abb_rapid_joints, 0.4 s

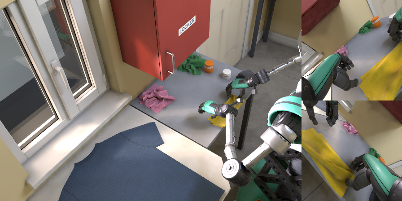R joints 45 55 -70 125 14 -59 60, 446 -101 786, 14 3 -99, 94 31 14, 36, tips 16 22 124, 21 73 125, 4 74 125, -13 74 122, -27 76 109. L joints 33 52 -52 126 12 -60 54, 478 116 819, 23 -7 -97, -94 24 -24, 39, tips 15 -20 124, 21 -74 125, 4 -74 125, -12 -74 122, -28 -77 109. Torso joints 232. Base. Camera -88 1105 2169, 48 -48 -73, -77 -63 -9
T_ROB_R: MoveAbsJ [44.8,54.8,-69.8,125.4,13.6,-59.2,59.9], vmax, fine, tool0;
T_ROB_R: g_MoveTo 36.3;
T_ROB_R: Set_thumb [15.6,21.8,124.3];
T_ROB_R: Set_index [21.3,72.6,125.3];
T_ROB_R: Set_middle [4.1,73.6,125.0];
T_ROB_R: Set_ring [-12.5,73.8,121.6];
T_ROB_R: Set_little [-27.3,75.7,109.1];
T_ROB_L: MoveAbsJ [32.8,52.1,-52.2,125.6,11.7,-59.6,54.4], vmax, fine, tool0;
T_ROB_L: g_MoveTo 39.5;
T_ROB_L: Set_thumb [14.6,-19.7,124.2];
T_ROB_L: Set_index [21.0,-74.1,125.3];
T_ROB_L: Set_middle [3.7,-74.2,125.1];
T_ROB_L: Set_ring [-12.3,-74.5,122.0];
T_ROB_L: Set_little [-27.7,-76.7,109.4];
Set_torso [232.1];
Set_base [0.0,0.0,0.0];

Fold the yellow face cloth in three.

T_ROB_R: MoveAbsJ [49.8,52.6,-69.8,121.9,27.7,-61.9,50.7], vmax, fine, tool0;
T_ROB_R: g_MoveTo 34.3;
T_ROB_R: Set_thumb [14.8,22.3,124.2];
T_ROB_R: Set_index [21.3,71.4,125.3];
T_ROB_R: Set_middle [3.8,72.5,125.0];
T_ROB_R: Set_ring [-12.5,71.7,121.6];
T_ROB_R: Set_little [-27.2,74.7,109.1];
T_ROB_L: MoveAbsJ [32.9,52.1,-52.2,125.6,11.6,-59.6,54.4], vmax, fine, tool0;
T_ROB_L: Set_thumb [14.7,-19.7,124.3];
T_ROB_L: Set_index [21.0,-73.5,125.3];
T_ROB_L: Set_middle [3.8,-73.6,125.1];
T_ROB_L: Set_ring [-12.3,-73.9,122.0];
T_ROB_L: Set_little [-27.4,-76.6,109.4];
Set_base [-0.2,0.0,0.0];
